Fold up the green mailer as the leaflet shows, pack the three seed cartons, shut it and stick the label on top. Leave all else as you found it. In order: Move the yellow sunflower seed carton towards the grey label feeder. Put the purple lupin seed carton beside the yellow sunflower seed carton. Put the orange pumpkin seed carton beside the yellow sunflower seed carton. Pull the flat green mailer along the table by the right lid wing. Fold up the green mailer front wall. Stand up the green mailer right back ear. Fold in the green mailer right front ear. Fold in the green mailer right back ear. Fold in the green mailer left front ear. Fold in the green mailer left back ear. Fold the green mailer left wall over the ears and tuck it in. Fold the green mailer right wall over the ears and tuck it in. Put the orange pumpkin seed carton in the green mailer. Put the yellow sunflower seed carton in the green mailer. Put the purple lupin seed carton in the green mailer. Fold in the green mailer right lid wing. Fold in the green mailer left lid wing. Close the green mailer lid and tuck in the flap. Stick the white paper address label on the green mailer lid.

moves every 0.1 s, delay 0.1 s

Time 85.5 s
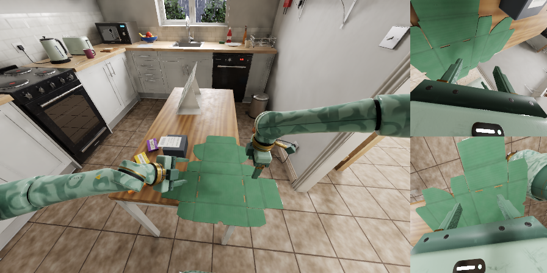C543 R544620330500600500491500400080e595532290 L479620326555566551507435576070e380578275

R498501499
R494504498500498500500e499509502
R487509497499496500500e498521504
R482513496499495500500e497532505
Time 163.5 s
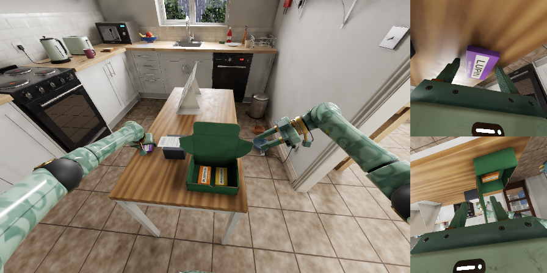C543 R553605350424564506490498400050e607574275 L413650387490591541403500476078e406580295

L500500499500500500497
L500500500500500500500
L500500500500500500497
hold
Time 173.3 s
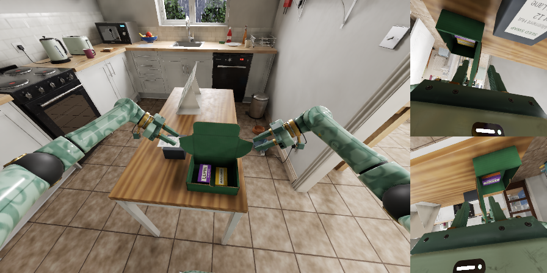C543 R548609351424564506491498400044e605576276 L467610358576564494506502600044e397574294

R478517502 L522517497
R481515501 L519516497
R485511501 L515512498
R492507500 L508506499
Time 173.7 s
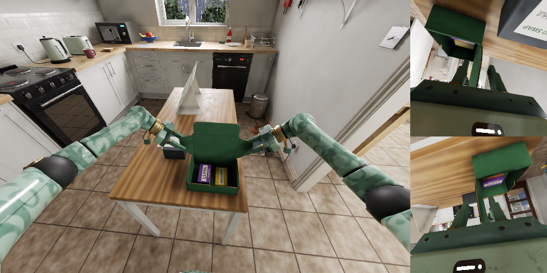C543 R539616351424564506491498400044e600581277 L476617357576564494507502600044e402578295

hold
hold
R500499500500500500460 L500499499500500500460
R500499500500500500460 L500499499500500500460
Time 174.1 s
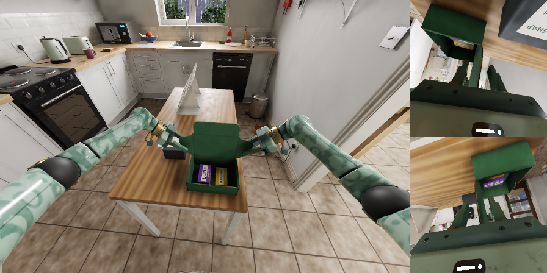C543 R538617352424564506490498400036e598582278 L477618357576564494506502600044e404579295

R500499500500500500464 L500499499500500500460
L500500500500500500486
hold
hold
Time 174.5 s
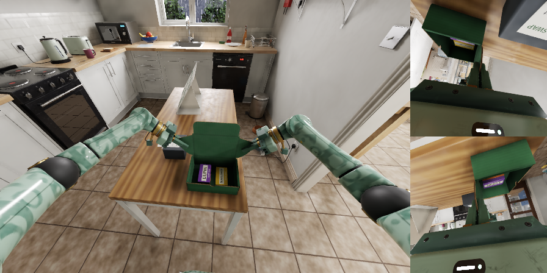C543 R538617352424564506490498400002e598582278 L477618357576564494507502600003e404579295

R500499499501501500500 L500500499
R500500498501506500500 L500500498501494500500
R499500496501511499500 L501500496501488500500
R499500495501515499500 L500500494501484500500
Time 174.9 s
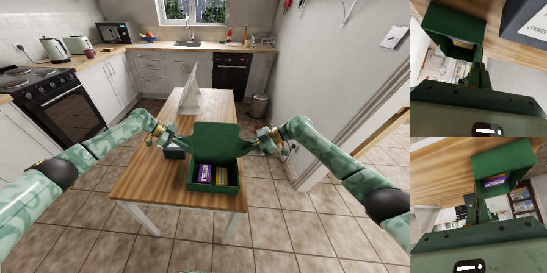C543 R538617351424564513483499402002e601583275 L477618357577564501498501600002e400580293

R498500494502518499500 L501500494501481500500
R498500494502519500500 L501501493502480500500e477498483
R498500494501519500500 L501501493502480500500e480497485
R497501494501519500500 L501501493501481500500
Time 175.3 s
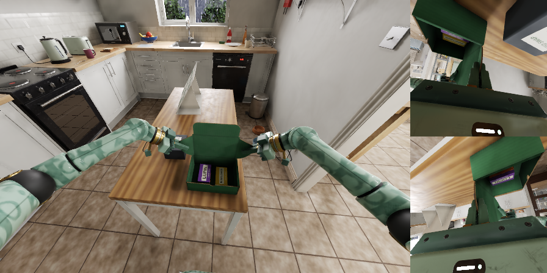C543 R537618349430564532460502408002e607585268 L478618354574564521474498597002e393581287

R497501495501519500500 L502501494501480500500
R496501495501518500500 L502501494501480500500
R496501495501518500500 L503501494501481500500
R496501495501518500500 L504502495501482500500
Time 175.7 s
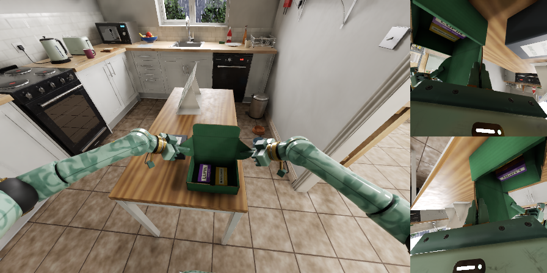C543 R536618347441562551436503423002e611587261 L478618352565562543447497585002e387581282

R495501496501518500500 L504502495501481500500
R495502496501518500500 L504502495501481499500
R494502497501517500500 L505502496501481499500
R494502497501517501500 L505502497501481499500
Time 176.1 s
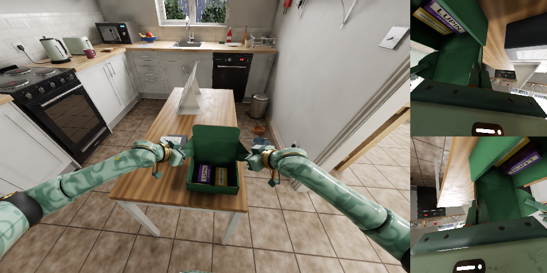C543 R535618345459560569416504446002e607595255 L480618350549560563423496564002e392591276

R494502498501518501500 L506502497501481499500
R493502498501517501500 L506502497501482499500
R493502498501517501500 L506502497501482499500
R493502498501517501500 L506502497501482498500
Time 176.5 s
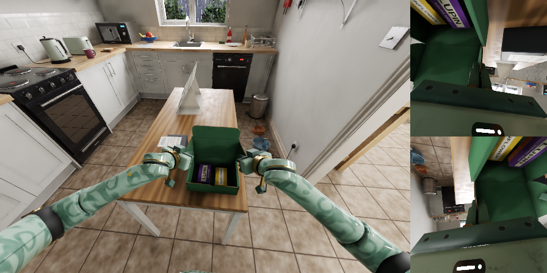C543 R533618344476558578405503468002e599603253 L481618349533557575409497542002e399600273

R493502499501517501500 L507502497502482498500
R493502499501517502500 L507502497502482498500
R493501499501517502500 L507502497502482498500
R492502498502517502500 L506504495506484497500
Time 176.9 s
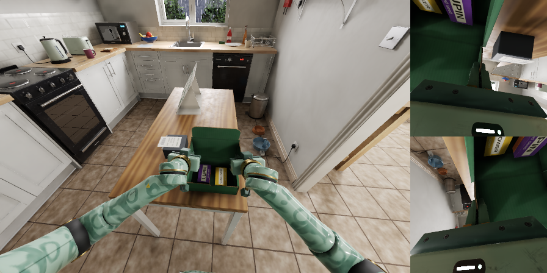C543 R531618343496555584400501495002e585612250 L483619348512554583401499515002e414610269

R492502497503516501500 L505505493510488497500
R493504495505512501500 L503507492515494498500
R494505494509509501500 L502510491518499499500
R495508493512504500500e504503490 L501512490519503500500e480499492
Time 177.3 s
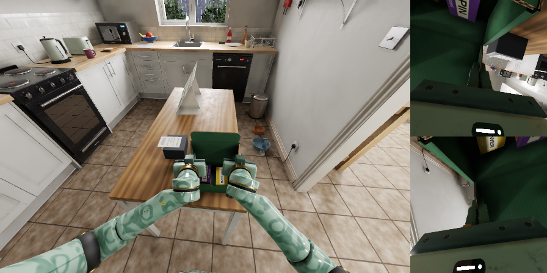C543 R530619342515546588402498518003e571617247 L484620345500539592400504498003e422615262

R495509492514500498500e513501490 L501514491518504500500e482498494
R496510491515497497500e516499489 L501514492515504501500e487498495
R496511492514496497500e514499491 L501513494511503502500
R496510493513496496500e512498494 L501510496505502502500
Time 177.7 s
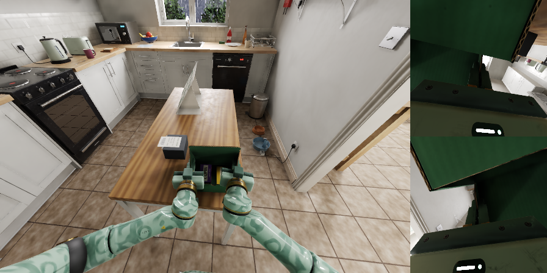C543 R529622339517523596402495519003e576618242 L483623342504511599400504504003e415615259

R496509494511496496500
R496505497507497497500
R497502499
R497502500502498498500
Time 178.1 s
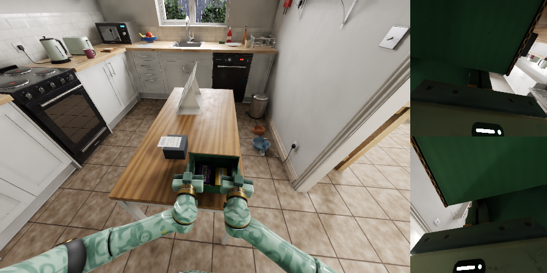C543 R529624337515511598401496515003e579617239 L483625341504507600400503504003e414615258

hold
hold
R497501500501499499522
hold
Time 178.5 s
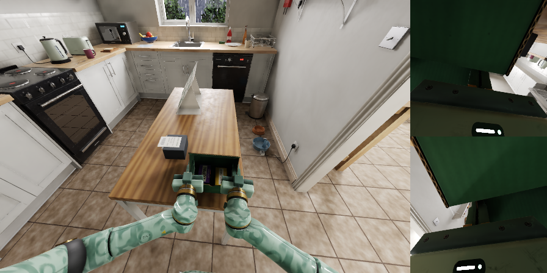C543 R529624337514510598401496515002e580617239 L483625341504507600400503504003e414615258

hold
hold
hold
hold
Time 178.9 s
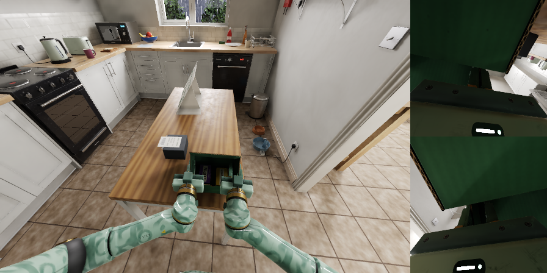C543 R529625337513509599401497514025e580617240 L483625341505509599400503505002e414614258

R499500498
R498499486
R496497472
R495496465
R496497466500500499540e504502479
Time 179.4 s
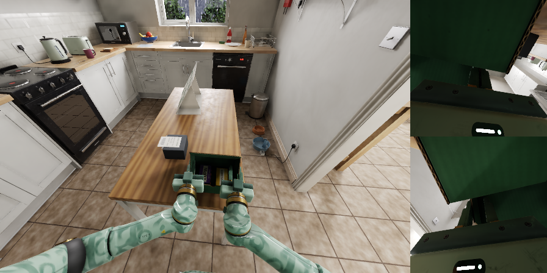C543 R528624331513509599401497514025e580618235 L484625341506509599400503506002e414614258

R502497479499497498540
R509497491498494498540
R517495497496490497510
R522494497494486495500
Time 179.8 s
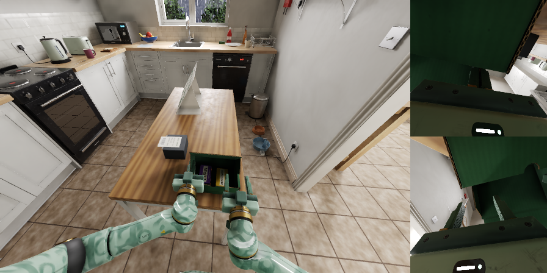C543 R529623322509511599400499509069e586617230 L484625341506509599400503506002e414614258

R525493497493484494500
R524492497493483494500
R517488500493484494500e547459511
R510482504493484494500e539459517
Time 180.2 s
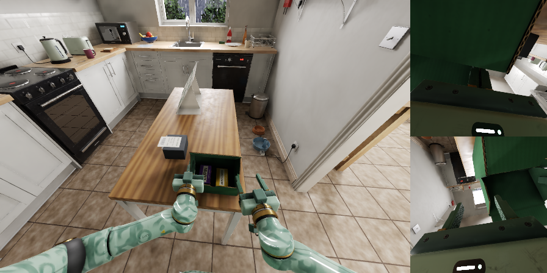C543 R538620320489520597401506487070e607604231 L484625341506509599400503506002e414614258

R503479507493484495500e530462519
R500476508493484495500e526461520
R499475508494484495500
R499475508493483494500
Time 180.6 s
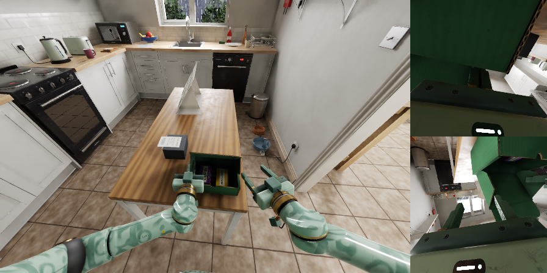C543 R540610323466532588409512460070e623583240 L484625341506509599400503506002e414614258

R499476508493484494500
R499475508493484494500
R497476508493484495500
R496476508493484495500
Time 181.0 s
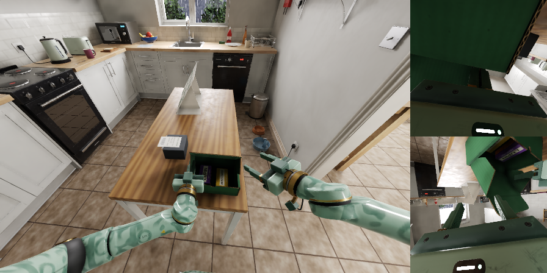C543 R540601326452542577420515441070e628571246 L484625341506509599400503506002e414614258

R491478509493484495500
R486480509492483494500
R483481510492483494500
R482482509493483494500
